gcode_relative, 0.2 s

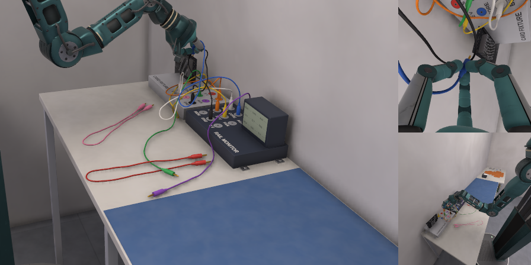R 596 -114 198, 74 17 -65, -10 98 14, 6, tips 0 -12 152, 9 5 151, -10 6 153. Base. Camera -589 -1072 677, 71 54 -45, 63 -77 6

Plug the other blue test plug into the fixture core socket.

G91 G1 X26.7 Y15.9 Z-14.0 A-12.9 B9.1 C9.4 S0.0
